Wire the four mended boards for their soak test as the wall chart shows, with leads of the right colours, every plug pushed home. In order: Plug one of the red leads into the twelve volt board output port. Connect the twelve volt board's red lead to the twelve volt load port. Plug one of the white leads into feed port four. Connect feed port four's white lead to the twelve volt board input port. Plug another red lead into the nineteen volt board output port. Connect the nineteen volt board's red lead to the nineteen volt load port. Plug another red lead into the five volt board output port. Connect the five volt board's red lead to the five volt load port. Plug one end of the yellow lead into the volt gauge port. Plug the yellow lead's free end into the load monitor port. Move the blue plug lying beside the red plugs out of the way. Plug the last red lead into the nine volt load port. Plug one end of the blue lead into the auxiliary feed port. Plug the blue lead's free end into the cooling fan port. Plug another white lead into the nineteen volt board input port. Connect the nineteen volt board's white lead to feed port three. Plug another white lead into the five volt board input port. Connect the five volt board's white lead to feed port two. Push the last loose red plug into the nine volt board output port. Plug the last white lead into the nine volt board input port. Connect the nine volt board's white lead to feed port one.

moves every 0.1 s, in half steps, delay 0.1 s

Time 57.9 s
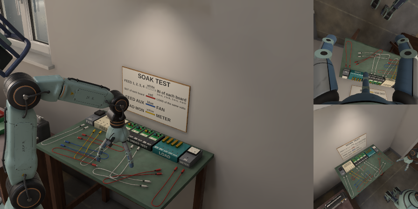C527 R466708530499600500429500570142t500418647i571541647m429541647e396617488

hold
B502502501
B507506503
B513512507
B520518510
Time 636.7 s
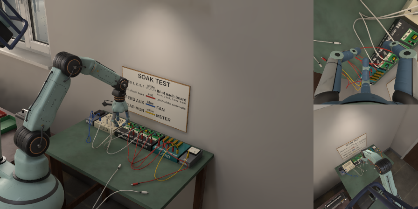C527 R456742652500600501561500580047t500479647i547527647m484509647e403635600

R545506407497450499500
R546508404497450499500
R544508405498452501500
R547508406500452500500
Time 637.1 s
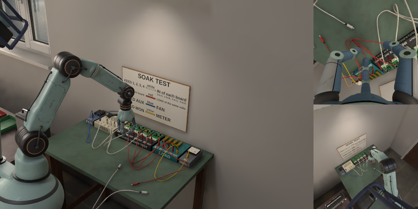C527 R465743631500600500527500596047t500479647i547527647m484509647e406632592

R548508403499452498500
R546508404497452499500
R544508405497452499500
R547508406497452499500
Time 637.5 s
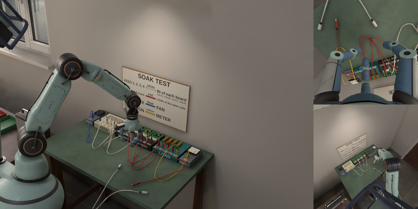C527 R475745610499600501491499600047t500479647i547527647m484509647e410631585

R547508406497450499500
R545514407499450498500
R540534415499448498500
R532558434497444499500
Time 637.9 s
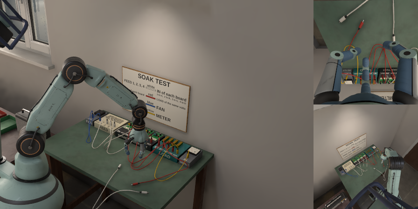C527 R485748589500600501455499589047t500479647i547527647m484509647e416633579

R521582458497438499500
R510592483499438498500
R501586497499458498500
R498568501499484498500
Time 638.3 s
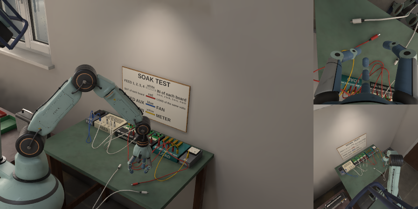C527 R489766581500600500421499561047t500479647i547527647m484509647e427641576

R498540501
hold
hold
hold
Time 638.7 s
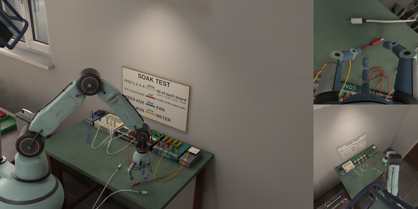C527 R489773581500600500419500559047t500479647i547527647m484509647e431645577

R499520498500504500500
R498538496501508497500
R498536496501508497500
R499524498
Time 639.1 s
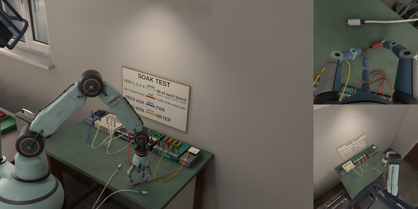C527 R489778581501600501421501562047t500479647i547527647m484509647e433647578

R499516498
R497510499
R497508499
R497508499
